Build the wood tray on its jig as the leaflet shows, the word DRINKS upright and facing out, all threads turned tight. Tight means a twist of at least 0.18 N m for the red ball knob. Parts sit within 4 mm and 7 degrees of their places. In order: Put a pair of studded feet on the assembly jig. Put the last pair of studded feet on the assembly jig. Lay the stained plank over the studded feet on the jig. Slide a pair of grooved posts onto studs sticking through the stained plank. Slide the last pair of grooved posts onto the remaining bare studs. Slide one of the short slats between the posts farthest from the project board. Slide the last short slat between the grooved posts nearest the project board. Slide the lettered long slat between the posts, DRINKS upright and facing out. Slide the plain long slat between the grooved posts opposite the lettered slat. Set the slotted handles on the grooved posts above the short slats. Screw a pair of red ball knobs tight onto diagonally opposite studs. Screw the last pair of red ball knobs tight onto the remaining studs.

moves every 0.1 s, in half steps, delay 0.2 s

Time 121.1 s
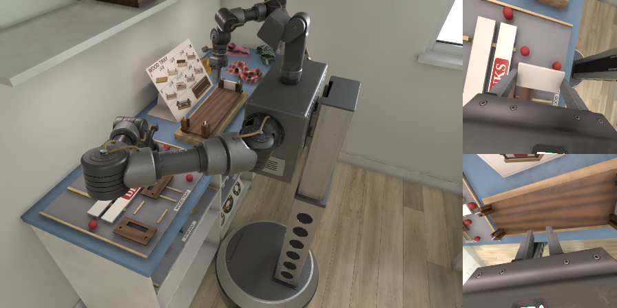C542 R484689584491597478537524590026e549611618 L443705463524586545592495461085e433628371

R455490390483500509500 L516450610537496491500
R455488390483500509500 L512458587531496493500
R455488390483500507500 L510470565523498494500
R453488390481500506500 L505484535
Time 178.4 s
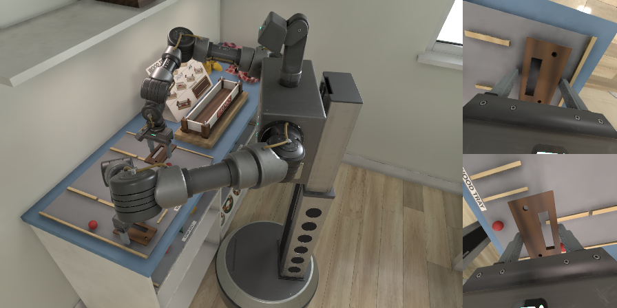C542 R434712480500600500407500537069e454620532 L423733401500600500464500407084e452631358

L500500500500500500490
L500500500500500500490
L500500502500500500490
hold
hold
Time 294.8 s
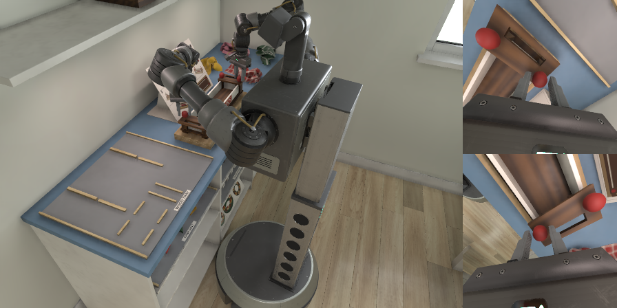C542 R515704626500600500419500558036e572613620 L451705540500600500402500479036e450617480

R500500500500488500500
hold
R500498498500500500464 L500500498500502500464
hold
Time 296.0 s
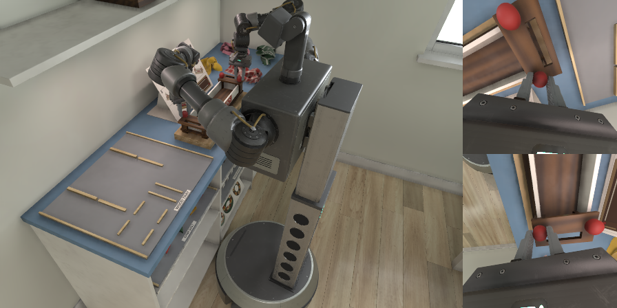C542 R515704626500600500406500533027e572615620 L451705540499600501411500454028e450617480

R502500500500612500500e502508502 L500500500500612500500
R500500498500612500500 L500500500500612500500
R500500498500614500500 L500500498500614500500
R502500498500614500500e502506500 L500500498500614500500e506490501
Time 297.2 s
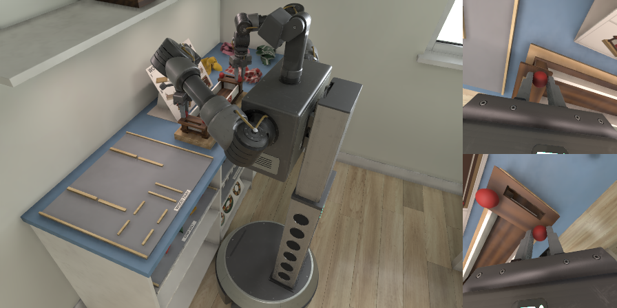C542 R515704626500600500589500546027e573620621 L451705540501600500527500596028e454610481

R500500498498614500500 L500498500502614500500e500500500
R500500498498614500500 L500498500502612500500e500496498
R500500496498612500500 L500498500502612500500e500498500
R500500496500612500500e498494500 L500498500500614500500e498502498
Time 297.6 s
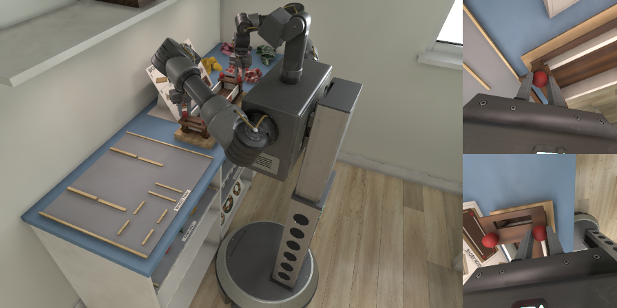C542 R515704626500600500591500458027e573620621 L451705539501600500593500537028e454610481

R498500498500612500500 L500498500500612500500e500500500
R498500498498612500500 L500498500502612500500e500496498
R498500498498614500500 L500498500502614500500e500496498
R500500498500614500500e500504500 L500498500500614500500e498500498
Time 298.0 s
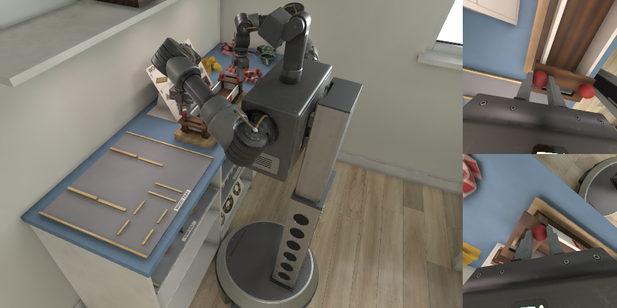C542 R515704626500600500532500405027e573619621 L451705539500600499591500459028e454610481

R500500498500614502500 L500498500500614500500e500498500
R498500498500614502500e500490498 L500498500502614500500e500494498
R498500500500612500500 L500498500502614500500
R500500500500612500500 L500498500502612500500
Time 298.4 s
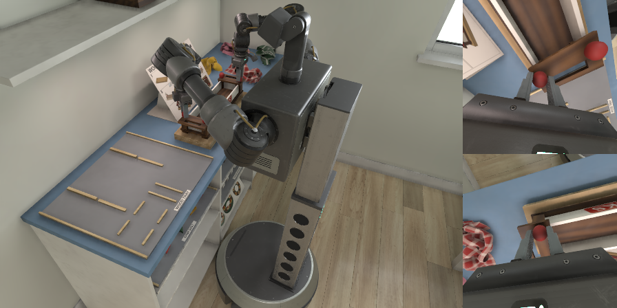C542 R515704626500600500452500412027e573620621 L451705539500600500532500405028e454609481

R500500500500590502500e502502500 L500498500500588500500
R500500500500546502500 L500498500500546500500
R500500500500512500500
hold
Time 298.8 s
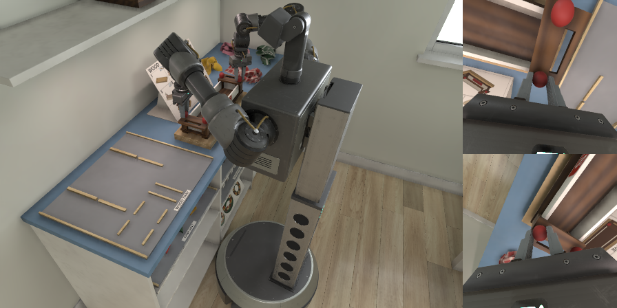C542 R515704626500600500407500462027e573620621 L451705540500600500464500407028e457606482

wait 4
L500496500
hold
hold
R500500498500500500510 L500496500502500500510
R500500498500500500509 L500496500502500500508
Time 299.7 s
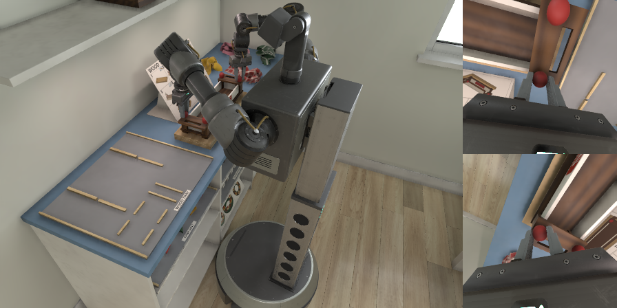C542 R515704626500600500407500464027e573620621 L451705540500600500462500407028e457605482

hold
R500498500
hold
hold
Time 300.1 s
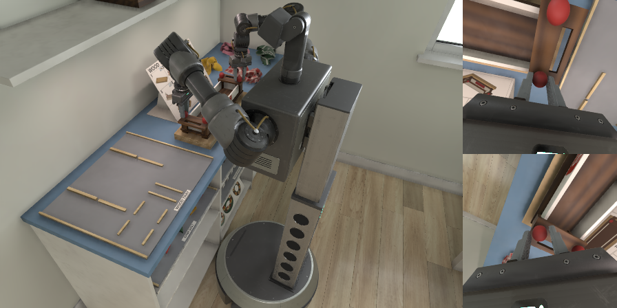C542 R515704626500600500407500464037e573620621 L451705539500600500462500407028e457605482

L500500498500500500500
L500502498
R500500500500476500500 L500502498500476500500
R500500500500432500500 L500500500500432500500
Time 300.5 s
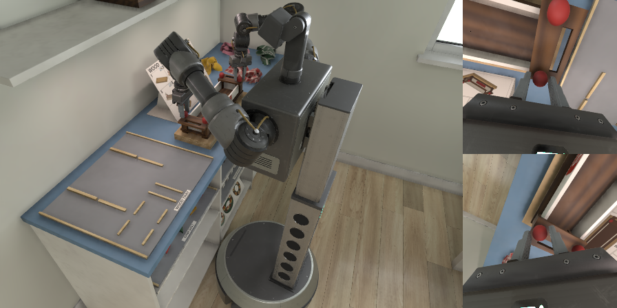C542 R515704626500600500407500464036e573619621 L451704540500600500462500407036e457605482

R500500498500400500500 L500500500500400500500
R500500498500388500500 L500500500500390500500
R500500500500386500500e498490498 L500500498500388500500
R500500500500388500500 L500500498500388500500
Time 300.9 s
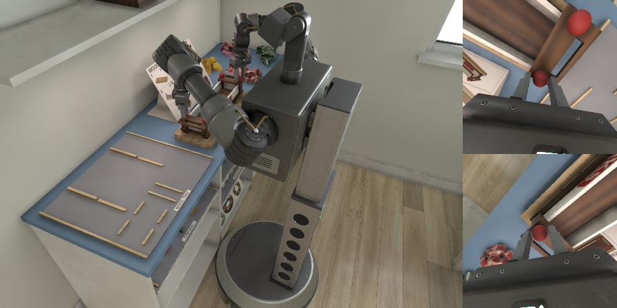C542 R515704626500600500429500430036e573619621 L451704540500600500502500400036e455608481

R500500500500388500500 L500502498500388500500
R500500500502388498500e496490498 L500502500500388500500
R500500500502388500500 L500500500500390500500
R500498498500388500500 L500500500500388500500e494516499
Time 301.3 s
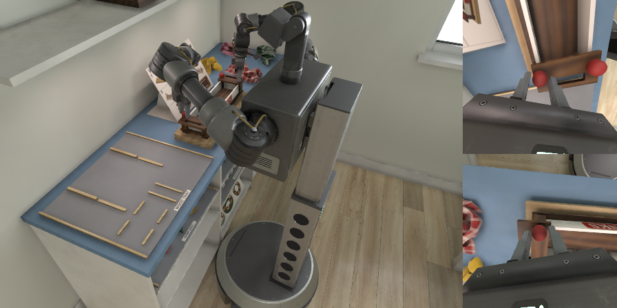C542 R515704626500600500503500400036e573618621 L451705539500600500574500433036e451614480

R500498498500388500500 L500500500500388500500e496506498
R500498500500386500500 L502498500500388500500e498502498
R500500500500386498500e496486496 L500500498500388500500e498498498
R500500500500388500500 L500500498500388500500e500500500
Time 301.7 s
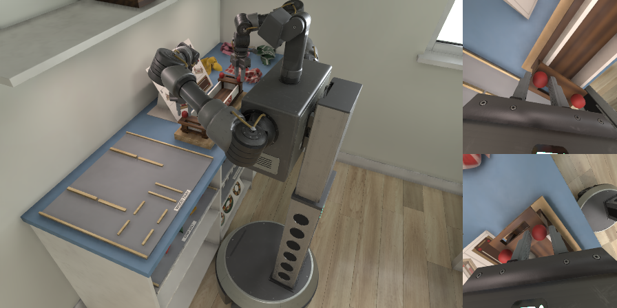C542 R515704626500600500574500433036e572616620 L451705540500600500600500507036e450617480

R500500498500388500500e500500500 L498500500500388500500e500500500
R500500498500386500500 L500500500500388500500e500500500
R500500500500386500500 L500498500500388500500e500500500
R500500500500388500500 L500498500500388500500e500500500
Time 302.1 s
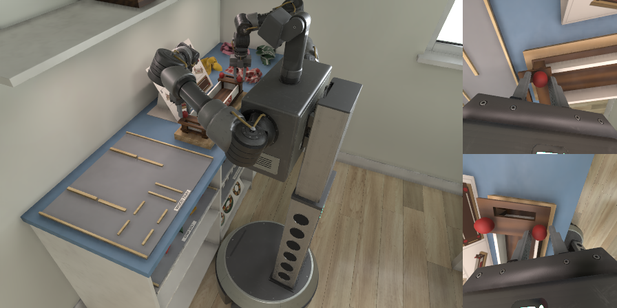C542 R515704626500600500600500498036e572615620 L451705539500600500571500571036e450618480

R500498500500388500500 L500500498500388500500e500496498
R500498500502386500500e504512502 L500500500500388500500e502498500
R500498500500386500500 L500500500500388500500e500502500
R502500500500388500500 L500500500500388500500e500500500
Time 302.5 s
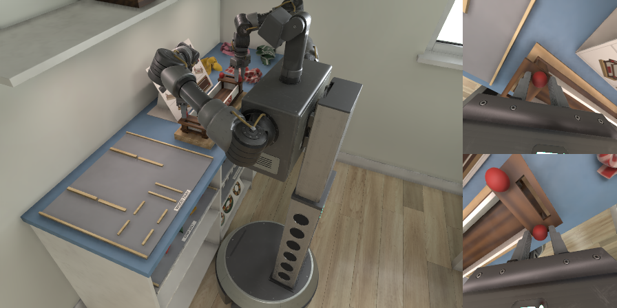C542 R515704626500600500562500578036e571613620 L451705539500600500487500599036e450617480

R500500500500388500500 L500500500500388500500e500500500
R500500498500386500500e502508502 L500500498500386500500e500500500
R500498498500386500500 L500500498500386498500e500498500
R500500500500388500500 L500500500500388498500e500496498
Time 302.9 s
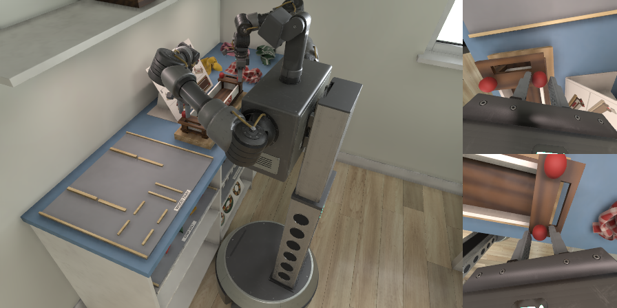C542 R515704626500600500486500599036e572614620 L451705540500600500420500560036e450617480

R500500500500388500500 L500498500500388500500e500500500
R500500500500386498500 L500498498500388500500e500500500
R500498500500412500500 L500500498500412500500
R500498500500456500500 L500500498500456500500
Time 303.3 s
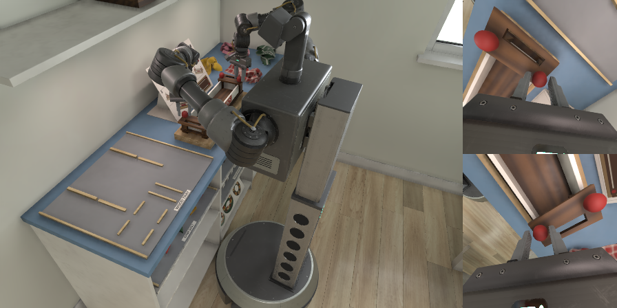C542 R515704626500600500418500558036e572614620 L451705540500600500402500482036e450617480

hold
hold
R500500498500500500464 L500500500500500500464
hold
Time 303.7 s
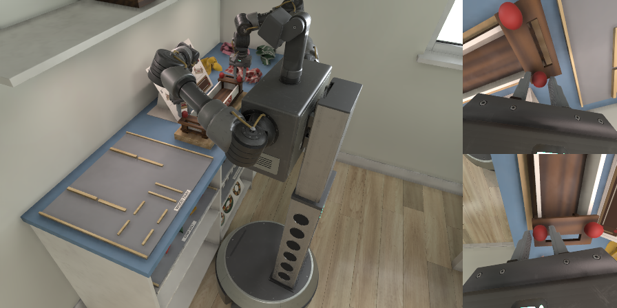C542 R515704626500600500402500521036e571613620 L451705539500600500416500445036e450618480

hold
R500500500
hold
hold
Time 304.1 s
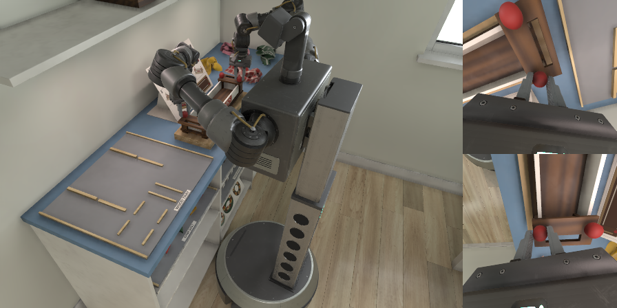C542 R515704626500600500402500520029e571613620 L451705539500600500416500445028e450618480

R500500500500524500500 L500500500500524500500e502490498
R500500500500568500500 L500500500500568500500
R500500500500600500500 L500500500500600500500
R502500500500612500500 L500500500502612500500e512470501
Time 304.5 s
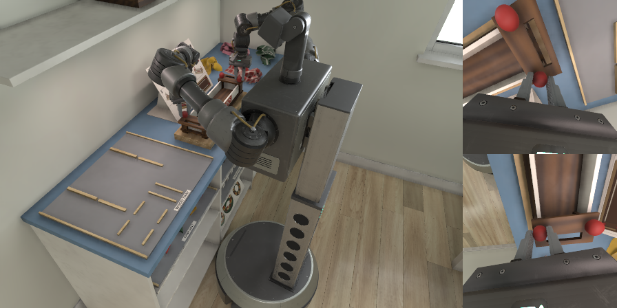C542 R515704626500600500405500532028e571613620 L451705539500600500410500456028e450617480

R502500500500612500500 L500500500502612500500
R502500500500612500500 L500500500500612500500
R500500500500614498500 L500500500500614502500
R502500498500614498500e496504502 L500500500500614502500e506490499
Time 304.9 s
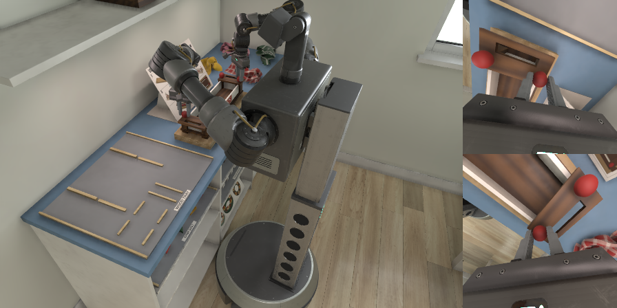C542 R514704626500600500457500590027e572616620 L451705539500600501406500533028e452612480

R502500498500612500500 L500500500500612500500
R502500498500612500500 L500500500500612500500e498502498
R502500498500612500500 L500500500502612500500e494506497
R502500498500612498500 L500500500502612500500e496502498
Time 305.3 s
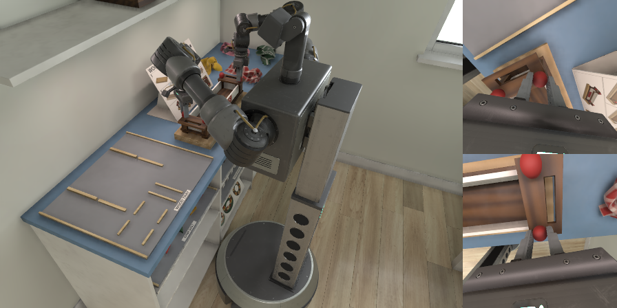C542 R514704626500600500536500593027e572618621 L451705540501600500460500592028e454609481

R500500498500612498500 L500500500502612500500e498502500
R500500496500612500500 L500500500502612500500e498502500
R500500496500614500500 L500500500502612500500e498502500
R500500496498614500500 L500500500502614500500e498500498
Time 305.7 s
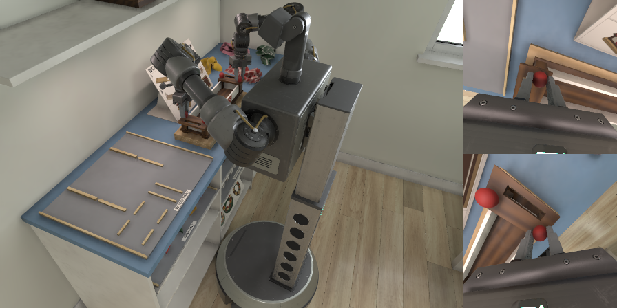C542 R515704626500600500588500547027e573619621 L451705539501600500530500596028e454609481

R500500496498612500500e498498500 L500500500502614500500e498500498
R500500496498614500500e496490498 L500500500502614500500e498500498
R500500496498612500500 L500500500502612500500e498500498
R498500498498612498500 L500500500500612500500e498502498
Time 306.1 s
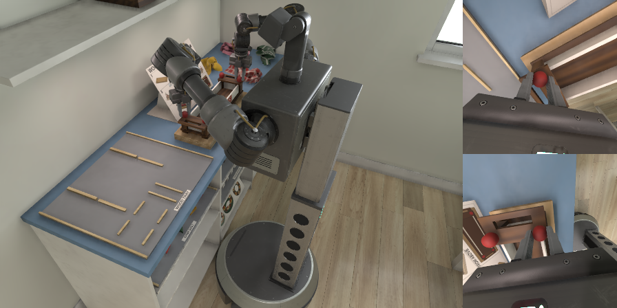C542 R515704626499600500591501458027e573620621 L451705539500600500594500535028e454610481

R498500498498614498500 L500498500500614500500e500500500
R498500498500614500500 L500498498500614500500e500498500
R498500498500612500500e502496498 L500498498500612500500e500498500
R498498498500612502500e500492498 L500498498500614500500e500500500
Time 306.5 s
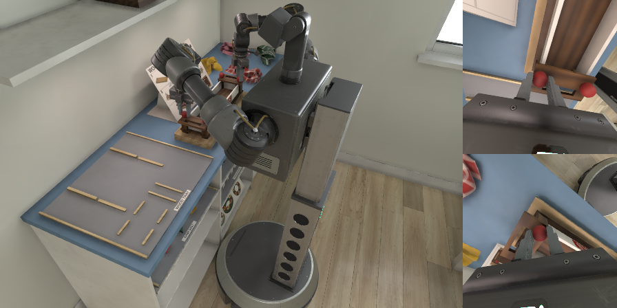C542 R515704626500600500532500405027e573620621 L451705540500600500590500456028e454610481

R498498498500612500500 L500498500500612500500e502498500
R500498498500612500500 L500498500500612500500e504494500
R500498498500614500500 L500498500500614500500
R500498500500614502500 L500498500500614500500
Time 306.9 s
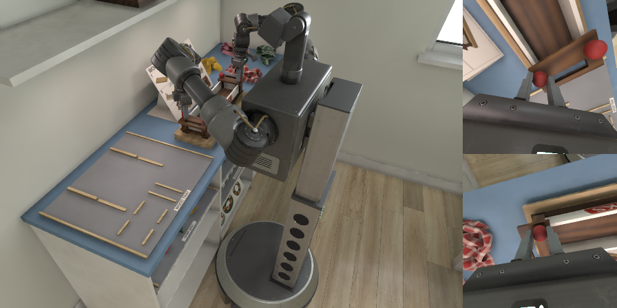C542 R515704626500600500463500407027e573620621 L451705539500600500539500408028e454610481

R500498500500590502500e502502500 L500498500500590500500
R500498500500546500500 L500498498502546500500
hold
hold
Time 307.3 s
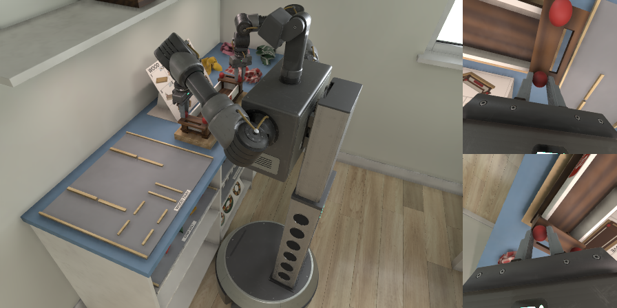C542 R515704626500600500409500458027e573621622 L451705540500600499465500406028e457606482

L500498500500500500500
hold
hold
hold
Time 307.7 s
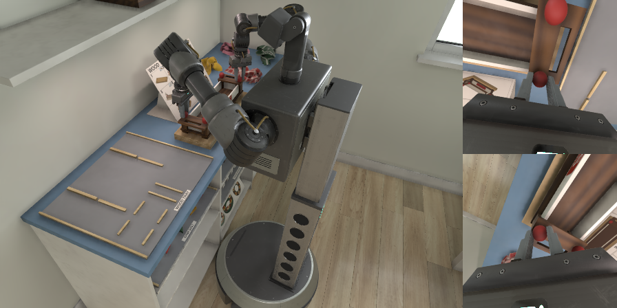C542 R515704626500600500407500463027e573621621 L451705539500600500460500408028e457605482

hold
hold
R500496498
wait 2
R500496498500500500510 L500498500500500500510
R500496498500500500508 L500498500500500500508
hold
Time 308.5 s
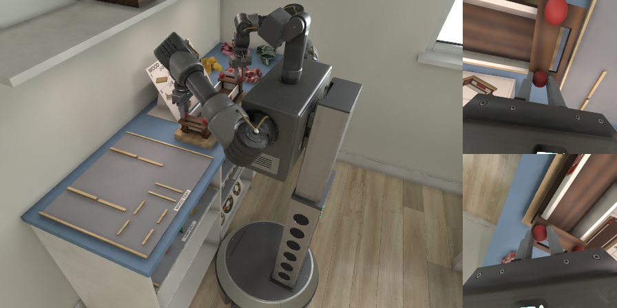C542 R515704626500600500407500463027e573621621 L451705539500600500460500408028e457606482

hold
R502500500500494500500 L500500498500492500500
R500502500500456500500 L500502498500454500500
R500500500500414500500 L500502500500414500500
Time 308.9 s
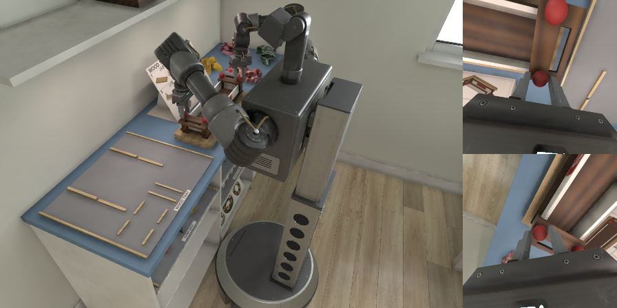C542 R515704626500600500407500463035e573621621 L451704540500600500460500408038e457606482

R500500500502392500500 L500500500500392500500
R500500500502386500500e498490498 L500500500500386500500
R500500500500388500500 L500500498500388502500
R500498500500388498500 L500500498500388500500
